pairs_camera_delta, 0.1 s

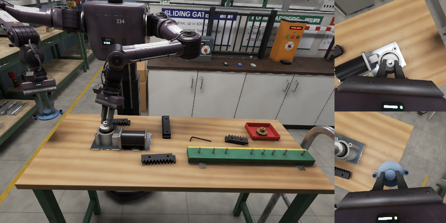R -492 -6 793, 10 95 28, -89 21 -40, 31. L -258 45 823, -22 95 21, -88 -28 37, 21. Base. Camera 587, 5 -84 -54

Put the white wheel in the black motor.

R: position x=+0 y=+0 z=+0 grip=-31 | L: position x=+0 y=+6 z=+4 rotation rx=+0.0 ry=-0.1 rz=+0.0 grip=-20 | base forward=+0 left=+0 turn_left=+0.0
